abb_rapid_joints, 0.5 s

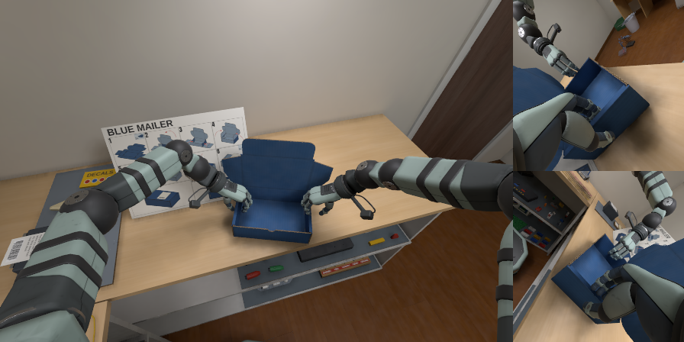R joints 107 28 34 83 4 -35 -103, 521 -128 902, 0 2 -100, 3 100 2, 22, tips 13 22 104, 18 56 105, 3 57 105, -11 57 102. L joints 71 31 102 65 63 -18 -147, 530 109 867, 0 -5 -100, -3 100 -5, 22, tips 12 -22 105, 18 -56 105, 3 -57 105, -11 -57 102. Torso joints 781. Base. Head 6 49. Camera 129 8 1512, 66 7 -75, 11 -99 0
T_ROB_R: MoveAbsJ [107.1,27.9,34.0,83.1,4.0,-35.2,-103.2], vmax, fine, tool0;
T_ROB_R: g_MoveTo 22.1;
T_ROB_R: Set_thumb [12.5,22.2,104.2];
T_ROB_R: Set_index [17.6,56.5,105.1];
T_ROB_R: Set_middle [3.3,57.4,105.0];
T_ROB_R: Set_ring [-10.8,57.1,102.5];
T_ROB_L: MoveAbsJ [70.7,30.8,102.5,64.5,63.3,-17.9,-146.6], vmax, fine, tool0;
T_ROB_L: g_MoveTo 22.4;
T_ROB_L: Set_thumb [12.3,-21.5,104.5];
T_ROB_L: Set_index [18.0,-56.0,104.9];
T_ROB_L: Set_middle [3.4,-57.0,105.0];
T_ROB_L: Set_ring [-10.8,-57.2,102.4];
Set_torso [781.3];
Set_base [0.0,0.0,0.0];
Set_head [6.0,48.5];

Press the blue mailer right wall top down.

T_ROB_R: MoveAbsJ [108.3,28.0,33.4,84.4,4.7,-34.7,-102.9], vmax, fine, tool0;
T_ROB_R: g_MoveTo 24.6;
T_ROB_R: Set_thumb [12.5,21.9,104.2];
T_ROB_R: Set_index [17.9,57.5,105.9];
T_ROB_R: Set_middle [4.2,61.4,108.0];
T_ROB_R: Set_ring [-10.8,57.1,102.4];
T_ROB_L: MoveAbsJ [70.6,31.1,102.7,65.1,63.4,-17.7,-146.3], vmax, fine, tool0;
T_ROB_L: g_MoveTo 22.2;
T_ROB_L: Set_thumb [12.3,-21.6,104.5];
T_ROB_L: Set_index [18.0,-55.7,104.8];
T_ROB_L: Set_middle [3.5,-56.8,105.0];
Set_base [0.1,0.1,0.0];
